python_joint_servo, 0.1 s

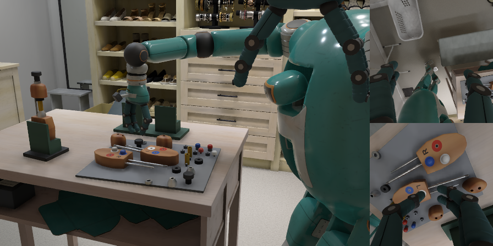R joints 82 50 -66 81 84 -89 96, 544 -196 108, 1 -1 -100, 66 -75 1, 23, tips 0 -21 145, 12 19 147, -12 19 147. L joints 107 113 -67 111 -62 112 -7, 300 437 383, 0 0 -100, 82 -58 -1, 126, tips 0 75 145, 12 -74 147, -12 -74 147. Torso joints 475. Base. Camera 467 852 466, -6 -95 -31, -100 7 0
right.servo_j([1.438, 0.881, -1.159, 1.419, 1.465, -1.545, 1.671])
right.gripper.move(0.023)
right.move_thumb(0.000, -0.021, 0.145)
right.move_index(0.012, 0.019, 0.147)
right.move_middle(-0.012, 0.019, 0.147)
left.servo_j([1.868, 1.968, -1.168, 1.934, -1.084, 1.947, -0.125])
left.gripper.move(0.126)
left.move_thumb(0.000, 0.075, 0.145)
left.move_index(0.012, -0.074, 0.147)
left.move_middle(-0.012, -0.074, 0.147)
torso.move(0.475)
base.move(0.000, 0.000, 0.000)

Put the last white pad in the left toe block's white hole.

right.servo_j([1.405, 0.947, -1.152, 1.581, 1.471, -1.546, 1.492])
right.gripper.move(0.024)
left.servo_j([1.867, 1.967, -1.169, 1.934, -1.085, 1.946, -0.125])
